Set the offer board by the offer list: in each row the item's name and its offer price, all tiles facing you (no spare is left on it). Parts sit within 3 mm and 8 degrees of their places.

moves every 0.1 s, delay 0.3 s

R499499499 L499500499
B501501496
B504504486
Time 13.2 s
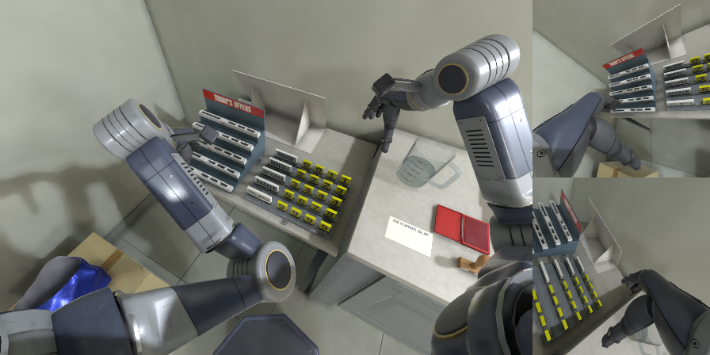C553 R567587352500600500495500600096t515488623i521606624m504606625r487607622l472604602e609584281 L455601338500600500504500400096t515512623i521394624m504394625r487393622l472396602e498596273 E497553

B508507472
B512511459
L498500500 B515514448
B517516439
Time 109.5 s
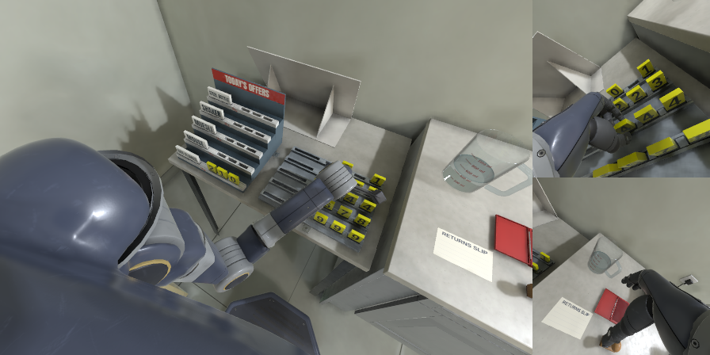C556 R636583286500600500553500585096t515488623i521606624m504606625r487607622l472604602e619582205 L556649341502600503454504411010t515472625i516435625m506457573r490460566l479461560e478625278 E532556

Lt500495500i500504500
Lt500494500
Lt500494500i500505500
Lt500494500i500505500
Lt500495500i500505500
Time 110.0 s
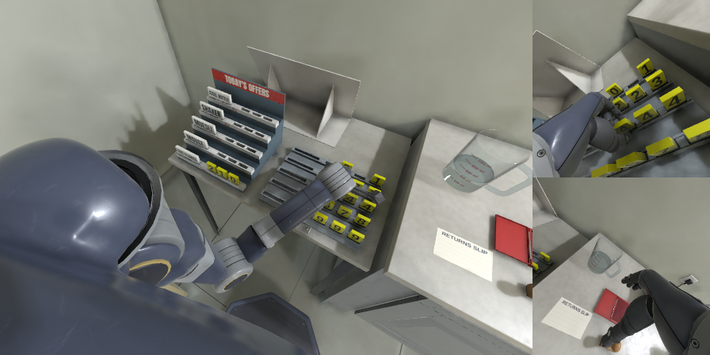C556 R636583286500600500553500585096t515488623i521606624m504606625r487607622l472604602e619582205 L555650341502600503454504411007t515469625i516437626m506457574r490460566l479461560e478625278 E532556

Lt500495500i500505500
Lt501496498i501504498
Lt501492497i501508497m500500498r500500498l500500498
Lt501488495i502512495m501500497r500500497l500500497
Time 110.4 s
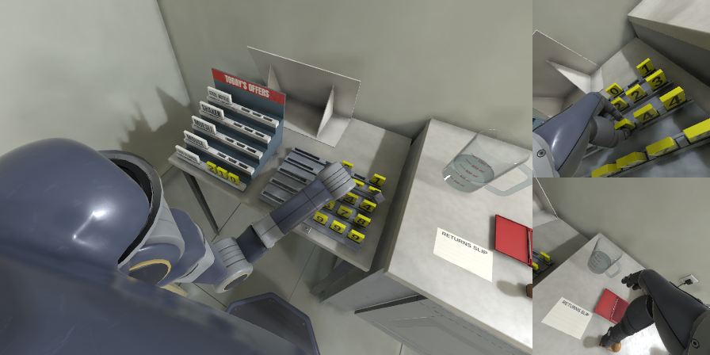C556 R636583286500600500553500585096t515488623i521606624m504606625r487607622l472604602e619582205 L555650341502600503454504411000t515464625i516441626m506457574r490460566l479461560e478625278 E532556

Li502511496r500500497
L499498499m500500497r500500497l501500497
L499490499i502511496m500500497r500500497
L499481500m500500497r500500497l501499498
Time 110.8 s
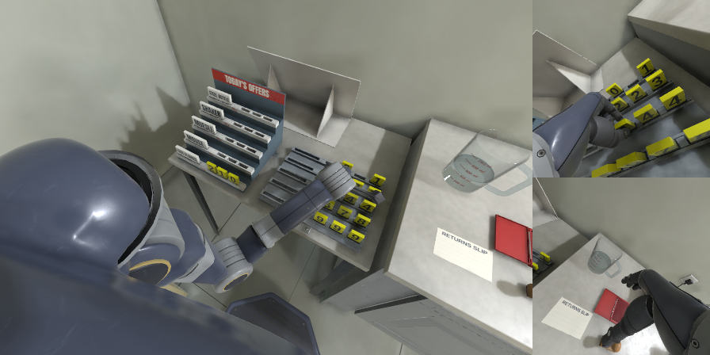C556 R636583286500600500553500585096t515488623i521606624m504606625r487607622l472604602e619582205 L555650341502600503454504411000t515462624i516442625m506457572r490460564l479461557e478625278 E532556

L498473500m500500497r500500497l500500498
L494468501e512496504
L482466505m500500497r500499497l500500498
L469469509
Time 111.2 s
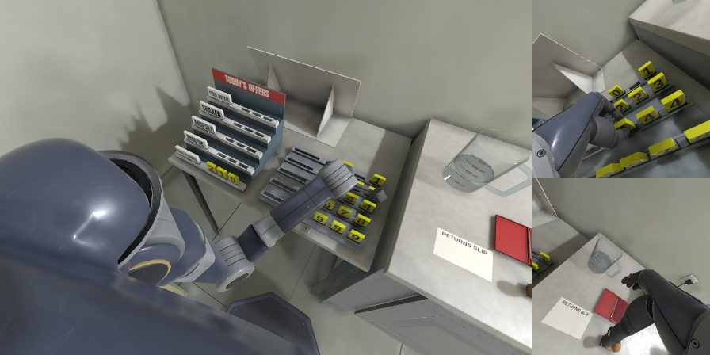C556 R636583286500600500553500585096t515488623i521606624m504606625r487607622l472604602e619582205 L555644341502600503454504411000t515462624i516443625m507456568r490460560l479460555e480625279 E532556

L458481513m500500497l500499498
L452493515
L449499516m500499498r499499499l500499499
L449501515
